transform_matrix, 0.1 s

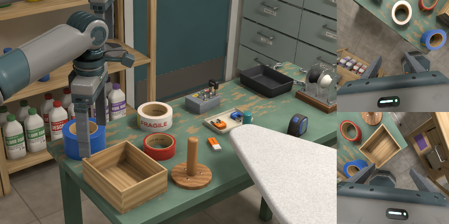R 711 -114 200, 0 0 -100, 0 -100 0, 128. L 615 371 236, 0 0 -100, -3 -100 0, 83. Camera 1020 -1081 847, -12 86 -50, 99 15 2
right matrix: 1.000 0.000 -0.002 0.711 0.000 -1.000 -0.003 -0.114 -0.002 0.003 -1.000 0.200; gripper: 0.128
left matrix: 1.000 -0.030 -0.004 0.615 -0.030 -1.000 -0.003 0.371 -0.004 0.004 -1.000 0.236; gripper: 0.083

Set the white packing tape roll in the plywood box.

right matrix: 1.000 0.000 -0.001 0.695 0.000 -1.000 -0.001 -0.146 -0.001 0.001 -1.000 0.205
left matrix: 0.984 -0.178 0.000 0.642 -0.178 -0.984 0.003 0.348 0.000 -0.003 -1.000 0.218; gripper: 0.045
